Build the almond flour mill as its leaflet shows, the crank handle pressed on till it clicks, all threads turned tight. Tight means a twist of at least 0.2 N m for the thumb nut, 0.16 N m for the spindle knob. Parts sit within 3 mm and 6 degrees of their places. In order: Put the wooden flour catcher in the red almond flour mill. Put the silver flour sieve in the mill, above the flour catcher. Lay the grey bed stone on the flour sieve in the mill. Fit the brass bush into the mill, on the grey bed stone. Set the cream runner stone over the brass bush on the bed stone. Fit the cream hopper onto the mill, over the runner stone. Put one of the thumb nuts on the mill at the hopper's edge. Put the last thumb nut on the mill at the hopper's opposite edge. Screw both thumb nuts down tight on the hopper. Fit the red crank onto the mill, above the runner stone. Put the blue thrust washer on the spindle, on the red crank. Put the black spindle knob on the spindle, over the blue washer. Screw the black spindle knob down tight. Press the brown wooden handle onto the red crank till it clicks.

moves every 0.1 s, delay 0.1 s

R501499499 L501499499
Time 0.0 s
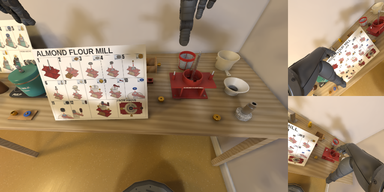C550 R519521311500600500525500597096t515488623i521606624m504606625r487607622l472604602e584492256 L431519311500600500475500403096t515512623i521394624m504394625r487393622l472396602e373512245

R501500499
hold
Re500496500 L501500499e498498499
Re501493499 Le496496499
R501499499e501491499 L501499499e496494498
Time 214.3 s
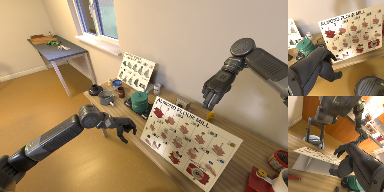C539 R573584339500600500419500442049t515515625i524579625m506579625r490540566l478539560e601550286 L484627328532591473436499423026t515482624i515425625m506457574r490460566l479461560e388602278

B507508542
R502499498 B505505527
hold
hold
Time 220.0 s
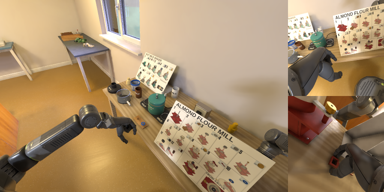C539 R631668301500600500420500441049t515515625i524579625m506579625r490540566l478539560e618580263 L484627329532591473436500423026t515482624i515425625m506457574r490460566l479461560e390602281

Rt500506500i500495500m500495500
Rt500505500i500495500m500495500
Rt500504500i500495500m500495500
Rt500504500i500495500m500495500
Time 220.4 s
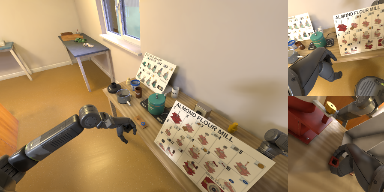C539 R631668301500600500420500441035t515522625i524572625m506572625r490540566l478539560e618580263 L484627329532591473436500423026t515482624i515425625m506457574r490460566l479461560e390602281

Rt500500499i500495500m500500501
Rt500509498i499497499m500497499r500500499l501500499
Rt502525492i498490497m500489495r500500497l501500497
Rt504539485i497483495m499482493
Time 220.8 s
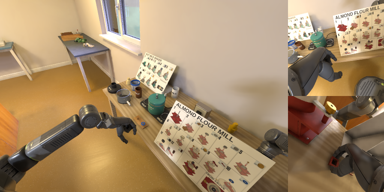C539 R631668301500600500420500441031t515523624i524569625m506570626r490540566l478539560e618580263 L484627329532591473436500423026t515482624i515425625m506457574r490460566l479461560e390602281

R500494500t505540483i498480494m499481492r500500497l501500497 L500501503
R500486500i498479493m499480492r500500497l501501497 L501503509
R499477500500502499500r500500497 L504508520
R497468500500505500500r500500497l500500498e517473488 L506514534
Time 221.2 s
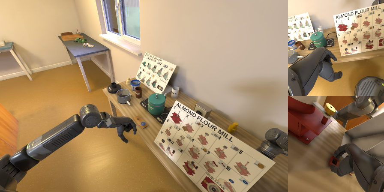C539 R631666301500600500420500441028t515526624i524569625m506569625r490540562l479539556e619578262 L484628331532591473436499423026t515482624i515425625m506457574r490460566l479461560e391603281

R493458501499513500500m499480491r500500497l500500498 L508519546
R487447502497526500500 L509521553501499500500
R482437502495536499500r500501497l500501498 L511523557
R481432501495540499500e523464456 L511523557501499500500
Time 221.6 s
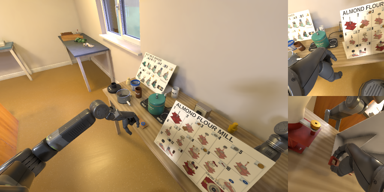C539 R629651301501600498410500457028t515526624i524568625m507569625r490540559l479540553e627566254 L488635348532591472436499423026t515482624i515425625m506457574r490460566l479461560e401607289

R480430501495542500500e518465453 L511523557
R480431501495543501500r499501499l500501499e515472454 L510523557501499500500
R480429503495543501500e510478454 L509521552
R480433501495542502500e507486456 L506524541501499500500
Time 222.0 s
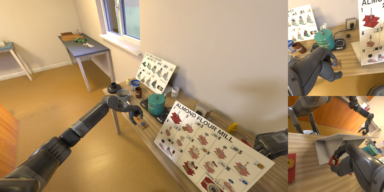C539 R620620303498600490402500520028t515526624i524568625m507569625r490541557l478541551e635551231 L493646374533590473437499422026t515482624i515425625m506457574r490460566l479461560e423607304

R479430502496542503500r500502499e504488459 L504518528
R477431501496543504500 L501518513
R473440501496542504500 L499513502501499500500
R466449503496542504500 L498506500
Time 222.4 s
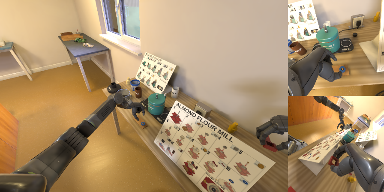C539 R613596303489599488424499565028t515526624i524568625m507569625r490543556l478541551e636547218 L495653383533590473437500422026t515482624i515425625m506457574r490460566l479461560e431605308

R459462504496541504500
R454476505497539504500 L499500500
R452487504498535504500
R459493503499526504500
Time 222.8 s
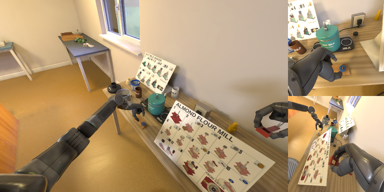C539 R595580306478597494477500597028t515526624i524568625m507569625r490543556l478541551e636546212 L495655383533591474438500422026t515482624i515425625m506457574r490460566l479461560e431605308

R471496502500518503500
R485498501
R494499499500503501500
hold
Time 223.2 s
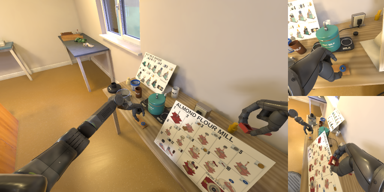C539 R585579307474597499498500600028t515526624i524568625m507569625r490543556l478541551e636545214 L495655383533591474438500422026t515482624i515425625m506457574r490460566l479461560e431605308

hold
hold
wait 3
L498499500
hold
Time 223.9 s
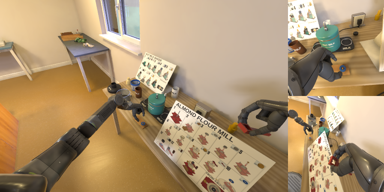C539 R585579307473596499498500600028t515526624i524568625m507569625r490543556l478541551e636545214 L495655383533591474438500422026t515482624i515425625m506457574r490460566l479461560e431605308

hold
hold
L501503497
L504508495
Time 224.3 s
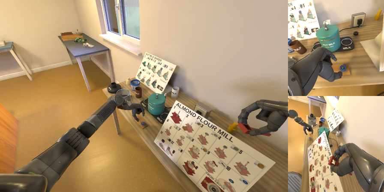C539 R585579307473596499498500600028t515526624i524568625m507569625r490543556l478541551e636545214 L495655383533591474438500422026t515482624i515425625m506457574r490460566l479461560e431605308

L507515492
L508518491
L506518493
L503514496
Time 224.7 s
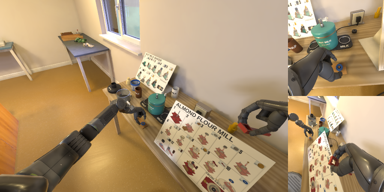C539 R585579307473596499498500600028t515526624i524568625m507569625r490543556l478541551e636545214 L498661381533591474438500422026t515482624i515425625m506457574r490460566l479461560e433608306

L500512498
L499510499
L499506500
hold
